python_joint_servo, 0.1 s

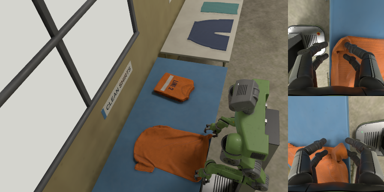R joints -9 -63 14 137 148 78 -1, 228 -215 868, 39 -10 -91, -90 15 -40, 47, tips 18 -32 146, 18 32 146, -18 31 146, -18 -32 146. L joints -5 -53 13 134 150 96 -24, 234 190 845, 25 0 -97, 97 0 25, 41, tips 18 29 147, 18 -29 146, -18 -29 147, -18 29 146. Torso joints 772. Base. Camera 189 927 2710, 30 -58 -76, -94 -31 -13
right.servo_j([-0.151, -1.101, 0.249, 2.390, 2.579, 1.368, -0.021])
right.gripper.move(0.047)
right.move_thumb(0.018, -0.032, 0.146)
right.move_index(0.018, 0.032, 0.146)
right.move_middle(-0.018, 0.031, 0.146)
right.move_ring(-0.018, -0.032, 0.146)
left.servo_j([-0.086, -0.918, 0.225, 2.334, 2.612, 1.670, -0.420])
left.gripper.move(0.041)
left.move_thumb(0.018, 0.029, 0.147)
left.move_index(0.018, -0.029, 0.146)
left.move_middle(-0.018, -0.029, 0.147)
left.move_ring(-0.018, 0.029, 0.146)
torso.move(0.772)
base.move(0.000, 0.000, 0.000)

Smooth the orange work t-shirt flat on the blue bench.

right.servo_j([-0.121, -1.103, 0.289, 2.406, 2.555, 1.460, -0.101])
right.gripper.move(0.051)
right.move_thumb(0.018, -0.035, 0.146)
right.move_index(0.018, 0.035, 0.146)
right.move_middle(-0.018, 0.034, 0.146)
right.move_ring(-0.018, -0.035, 0.146)
left.servo_j([-0.078, -0.930, 0.244, 2.356, 2.598, 1.708, -0.445])
left.gripper.move(0.044)
left.move_thumb(0.018, 0.031, 0.147)
left.move_index(0.018, -0.031, 0.146)
left.move_middle(-0.018, -0.031, 0.147)
left.move_ring(-0.018, 0.031, 0.146)
